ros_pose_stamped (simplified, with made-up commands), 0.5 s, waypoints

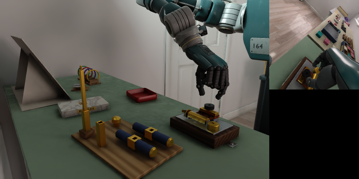R 402 6 953, 1 1 -100, -13 99 1, 20, tips 15 22 124, 15 71 125, 6 43 74, -10 40 66, -21 39 59. Base. Camera 905 354 1143, -55 -79 -29, -82 58 -2
pose: {position: {x: 0.4022, y: 0.0059, z: 0.9532}, orientation: {x: -0.065, y: 0.998, z: 0.003, w: 0.003}}
gripper: {position: 0.0197}
thumb: {thumb_x: 0.0153, thumb_y: 0.0222, thumb_z: 0.1243}
index: {index_x: 0.0153, index_y: 0.0706, index_z: 0.1250}
middle: {middle_x: 0.0061, middle_y: 0.0432, middle_z: 0.0736}
ring: {ring_x: -0.0100, ring_y: 0.0399, ring_z: 0.0657}
little: {little_x: -0.0214, little_y: 0.0392, little_z: 0.0595}
base: {forward: 0.0000, left: 0.0000, turn_left: 0.000}

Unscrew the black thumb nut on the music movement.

pose: {position: {x: 0.4043, y: 0.0067, z: 0.9386}, orientation: {x: -0.065, y: 0.998, z: 0.000, w: 0.000}}
gripper: {position: 0.0247}
thumb: {thumb_x: 0.0148, thumb_y: 0.0190, thumb_z: 0.1249}
index: {index_x: 0.0149, index_y: 0.0743, index_z: 0.1256}
middle: {middle_x: 0.0060, middle_y: 0.0433, middle_z: 0.0735}
ring: {ring_x: -0.0102, ring_y: 0.0404, ring_z: 0.0656}
little: {little_x: -0.0210, little_y: 0.0389, little_z: 0.0591}
